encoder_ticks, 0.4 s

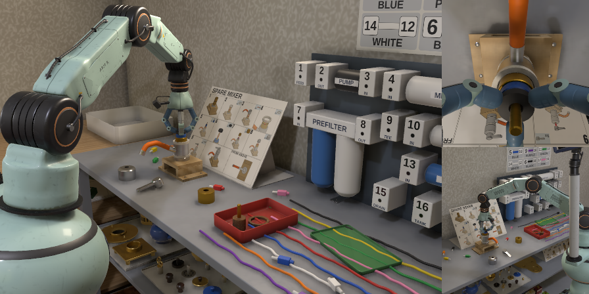R joints -30 49 61 -4 64 -24, 546 318 142, -1 0 -100, 58 82 0, 28, tips 0 -22 132, 20 11 131, -19 11 132. Torso joints 270. Base. Camera -345 -907 547, 63 72 -29, 75 -66 -1
1712,2600,2739,1999,2775,1779,28,0,-22,132,20,11,131,-19,11,132,270,0,0,2048

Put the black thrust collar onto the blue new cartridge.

1712,2602,2742,1999,2769,1779,29,0,-23,132,21,11,131,-20,11,132,270,0,0,2048
